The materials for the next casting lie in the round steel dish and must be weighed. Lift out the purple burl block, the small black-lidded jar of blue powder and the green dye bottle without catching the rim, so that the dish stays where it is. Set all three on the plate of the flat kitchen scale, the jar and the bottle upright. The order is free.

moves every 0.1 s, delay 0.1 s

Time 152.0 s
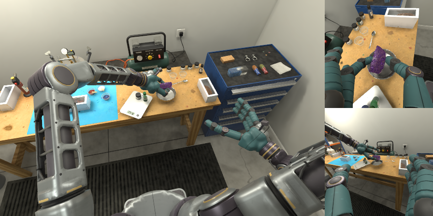C555 R586694373442509581582512556202t500381732i537616735m500616735r463616735e640575294 L503730458557570544548515414038t500536732i537367729m500470734r463375732e416603342

L453477481499505500500i500504502
L445486479500505499500i500505502
L444491478500506499500
L443495477499506499500
L444494477499506499500e471495481
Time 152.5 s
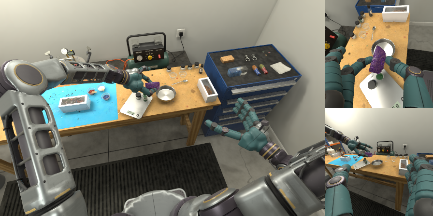C555 R587694373442510581582512557202t500381732i537616735m500616735r463616735e640575294 L479721448560570540541516410038t500536731i537375732m500470734r463376732e401593331

L444495477499505499500
L445499477499505499500
L448512478499505500500
L456527482499505500500
L473543488
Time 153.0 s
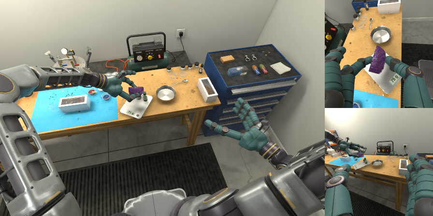C555 R587693373442510581582512557202t500381732i537616735m500616735r463616735e640575294 L452722437563570534534515407038t500536731i537375732m500470734r463376732e385592321

L487551495
L497547497
L499536499
R500500498 L499525499
L499517499
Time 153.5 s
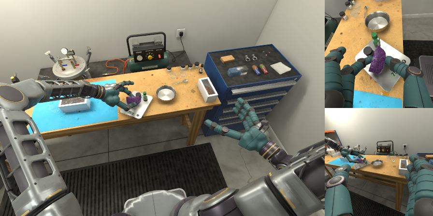C555 R586693373442510581582512556202t500381732i537616735m500616735r463616735e640575294 L447743434564569532532514406038t500536731i537375732m500470734r463376732e380609324

L500510498
hold
hold
hold
hold
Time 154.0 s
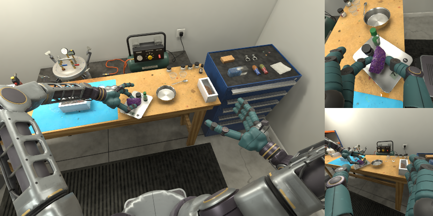C555 R587693373443510581582512556202t500381732i537616735m500616735r463616735e640575294 L447747434564570532532514406038t500536731i537375732m500470734r463376732e379612325

L500501499
L500503499
L499505499
L499505499
L499505499
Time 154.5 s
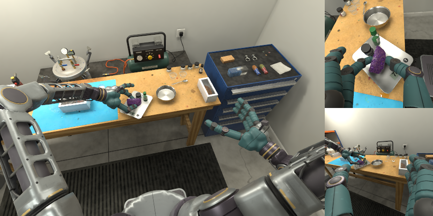C555 R587693373443510581582512556202t500381732i537616735m500616735r463616735e640575294 L447748434564570532532514406038t500536731i537375732m500470734r463376732e380613325

L499500499
hold
hold
hold
L500500498
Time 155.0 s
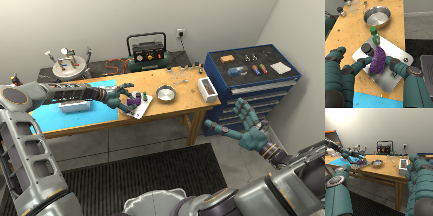C555 R587693373442510581582512556202t500381732i537616735m500616735r463616735e640575294 L447748435564570532532514406038t500536731i537375732m500470734r463376732e380613325

hold
Lt500494498m500510497
L500499499t500499500m500501500
Lt500501500m500499500
Lt500501500m500499500
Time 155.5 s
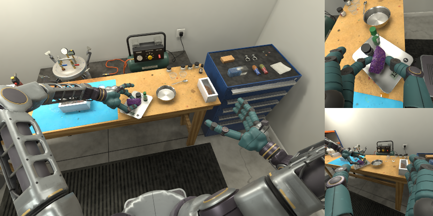C555 R587693373443510581582512556202t500381732i537616735m500616735r463616735e640575294 L447748434564570532532514406040t500537731i537375732m500468735r463376732e380613325

Lt500502500m500499500
Lt500503500m500498500
Lt500509500i500484492m500490500r500483492
L499498499t500508500i500475486r500473485
L498490498t500504500i500475485r500478487
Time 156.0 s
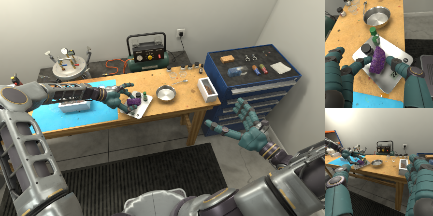C555 R587693373443510581582512556202t500381732i537616735m500616735r463616735e640575294 L447748434564570532532514406053t500543732i537366728m500462735r463366727e380612325

L496481497t500501500i500479485r500480486
L492471495i500485488r500485489
L487464493t500504500i500490492m500496500r500489491
L480461489t500509500i500494495m500491500r500494495
L473462486t500514500m500486500
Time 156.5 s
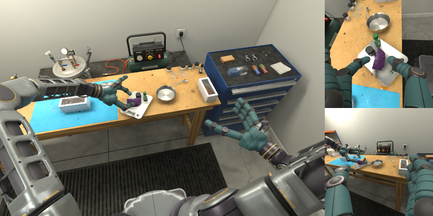C555 R587693373442510581582512556202t500381732i537616735m500616735r463616735e640575294 L443735433563570533533515407063t500547732i537337708m500455735r463338709e378603321

L469464484t500517500m500484500
L468466484
L472470485
L476476488
L482483491
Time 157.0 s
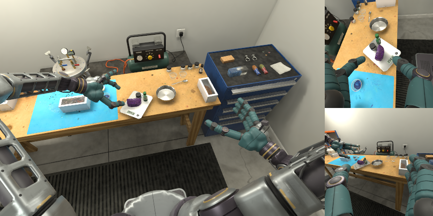C555 R587693373442509581582512556202t500381732i537616735m500616735r463616735e640575294 L428716425563570534533515407098t500565732i537336707m500438735r463336707e374587308

L488489494
hold
hold
hold
hold
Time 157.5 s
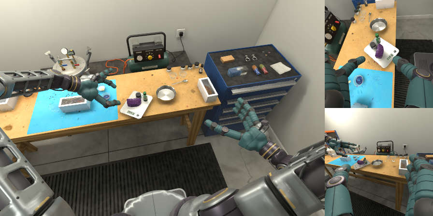C555 R586693373442510581582512556202t500381732i537616735m500616735r463616735e640575294 L425713423564570533532514406099t500565732i537336707m500438735r463336707e373586306

L500500498
hold
hold
hold
hold
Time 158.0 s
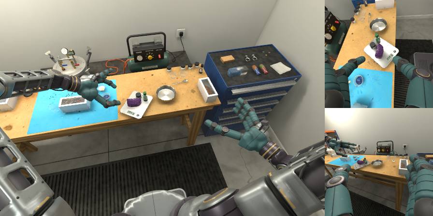C555 R587693373443510581582512556202t500381732i537616735m500616735r463616735e640575294 L425713423564570533532514406099t500565732i537336707m500438735r463336707e373586306

hold
hold
hold
hold
hold
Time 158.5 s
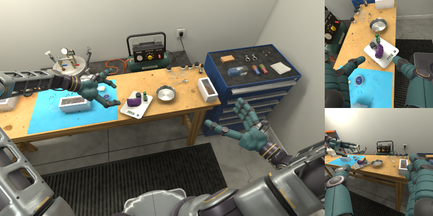C555 R587693373443510581582512556202t500381732i537616735m500616735r463616735e640575294 L425713423564570532532514406099t500565732i537336707m500438735r463336707e373586306

done
